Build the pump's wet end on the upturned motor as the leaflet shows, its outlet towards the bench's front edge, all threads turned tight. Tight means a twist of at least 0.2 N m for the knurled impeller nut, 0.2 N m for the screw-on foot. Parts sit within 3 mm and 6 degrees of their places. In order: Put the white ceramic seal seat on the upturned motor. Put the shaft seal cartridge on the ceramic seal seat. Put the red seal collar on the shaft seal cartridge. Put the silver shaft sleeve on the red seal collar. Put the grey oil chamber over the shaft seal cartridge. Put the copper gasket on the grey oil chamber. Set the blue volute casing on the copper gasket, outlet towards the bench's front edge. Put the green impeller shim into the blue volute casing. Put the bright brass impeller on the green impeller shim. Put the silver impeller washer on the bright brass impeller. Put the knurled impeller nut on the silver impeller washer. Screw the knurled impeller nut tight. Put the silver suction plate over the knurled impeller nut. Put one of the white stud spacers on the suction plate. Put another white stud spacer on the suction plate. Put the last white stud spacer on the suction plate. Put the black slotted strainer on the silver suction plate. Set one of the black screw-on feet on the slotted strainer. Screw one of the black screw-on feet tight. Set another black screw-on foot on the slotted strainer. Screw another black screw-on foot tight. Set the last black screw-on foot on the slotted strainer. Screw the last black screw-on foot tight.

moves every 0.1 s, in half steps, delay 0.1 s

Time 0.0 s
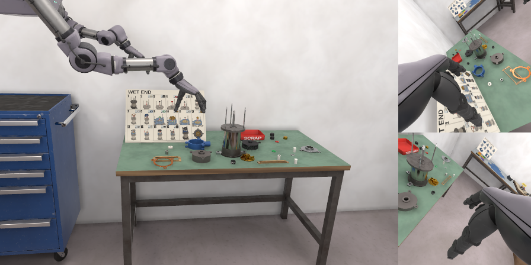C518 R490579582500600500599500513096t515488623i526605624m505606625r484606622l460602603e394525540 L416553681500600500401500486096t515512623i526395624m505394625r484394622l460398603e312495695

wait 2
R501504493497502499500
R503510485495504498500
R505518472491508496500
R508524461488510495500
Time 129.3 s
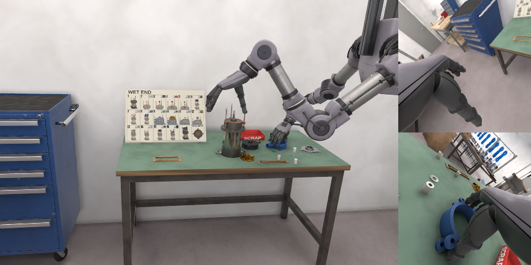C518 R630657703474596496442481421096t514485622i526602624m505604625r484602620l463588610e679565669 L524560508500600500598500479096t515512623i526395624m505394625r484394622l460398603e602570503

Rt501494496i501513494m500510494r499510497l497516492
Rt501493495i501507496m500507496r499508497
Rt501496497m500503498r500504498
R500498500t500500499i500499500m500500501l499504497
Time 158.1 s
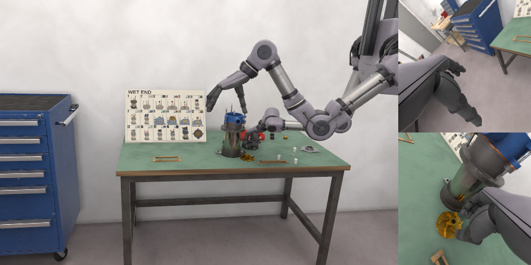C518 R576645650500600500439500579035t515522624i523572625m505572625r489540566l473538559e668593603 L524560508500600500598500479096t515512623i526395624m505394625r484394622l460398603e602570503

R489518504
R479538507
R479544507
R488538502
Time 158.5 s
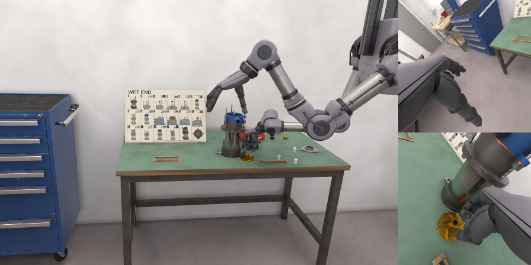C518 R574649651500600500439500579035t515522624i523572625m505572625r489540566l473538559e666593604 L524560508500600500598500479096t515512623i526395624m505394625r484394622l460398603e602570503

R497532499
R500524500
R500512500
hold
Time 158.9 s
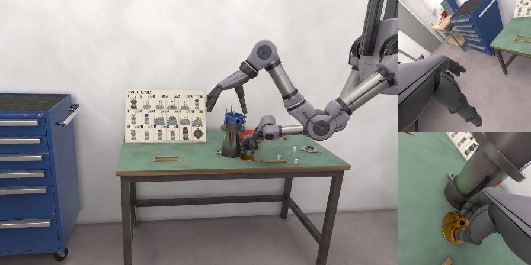C518 R572655651500600500439500579035t515522624i523572625m505572625r489540566l473538559e663592605 L524560508500600500598500479096t515512623i526395624m505394625r484394622l460398603e602570503

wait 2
R500502500
Rt500502500i500498500m500498500
Rt500505500i500495500m500495500
Rm500495500
Ri500495500m500495500
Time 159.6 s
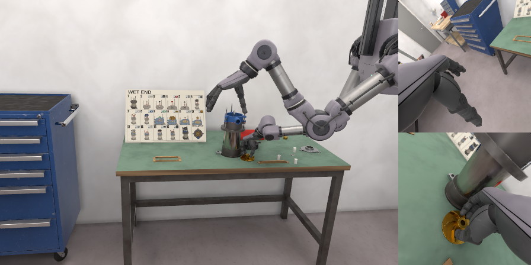C518 R572656651500600500439500579032t515523624i523570625m505570625r489540566l473538559e663592605 L524560508500600500598500479096t515512623i526395624m505394625r484394622l460398603e602570503

Rt500504500i500495500m500495500
Rt500504500i500495500m500495500
Rt500505500i500495500m500495500
Rt500499500i500500499m500494500
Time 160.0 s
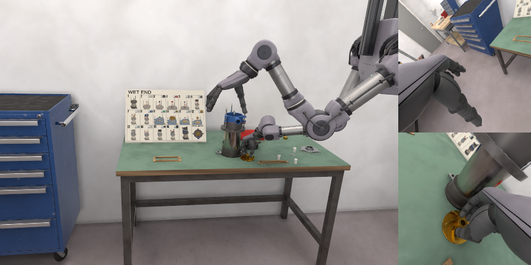C518 R572656651500600500439500579022t515527624i522564626m505564626r489540566l473538559e663592605 L524560508500600500598500479096t515512623i526395624m505394625r484394622l460398603e602570503

Rt501506499i500497499m500498499r500500499
Rt502517496i499493498m500494497r500500497l500500498
Rt502526491i499488496m500490494
Rt502526491i499488496m500489495r500500497l500500497
Rt503526491i499486496m500487495r500500497
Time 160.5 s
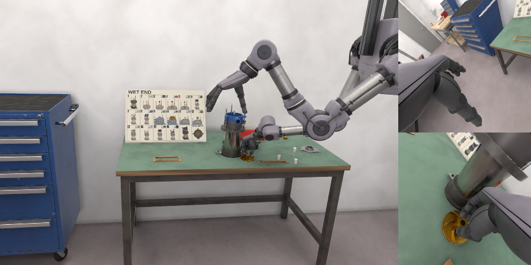C518 R572656651500600500439500579019t515529624i522562625m505562625r489540564l473538558e663592605 L524560508500600500598500479096t515512623i526395624m505394625r484394622l460398603e602570503

Rl500500498
Rr500500497l500500498
Rr500500497l500500498
hold
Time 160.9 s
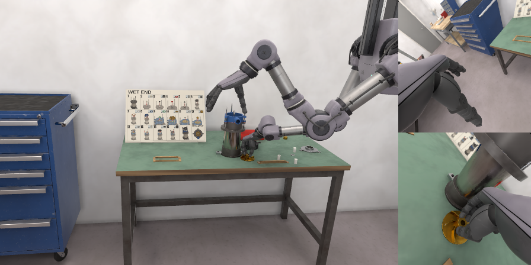C518 R572656651500600500439500579018t515529624i522561625m505561625r489540561l473538555e663592605 L523560508500600500598500479096t515512623i526395624m505394625r484394622l460398603e602570503

R502500499i499487495r500501497l500501498
R502492499
R502480499
R504458498500496500500m500488494r500501499l500501498
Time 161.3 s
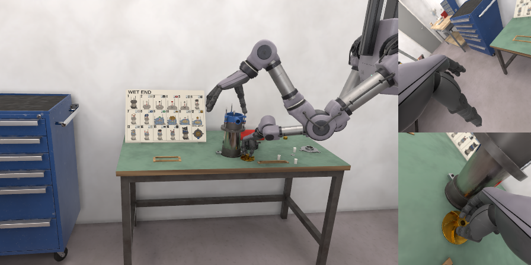C518 R572655651500600500439500579018t515529624i522561625m505561626r488541557l473538553e663592605 L524560508500600500598500479096t515512623i526395624m505394625r484394622l460398603e602570503

R509438495500494500500
R529420486500490500500
R545408478500486500500
R548400476499484498500
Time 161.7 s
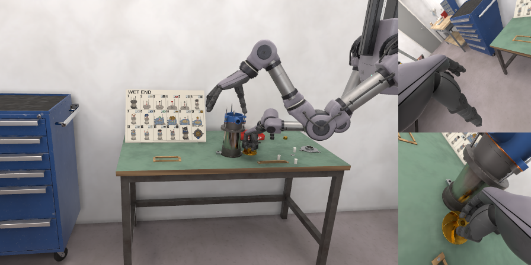C518 R575644650500600500435500576018t515529624i522561625m505561625r488542556l472539551e668593603 L523560508500600500598500479096t515512623i526395624m505394625r484394622l460398603e602570503

R540390481499486498500
R527384487500490500500
R517384493500494500500
R506384499499496498500
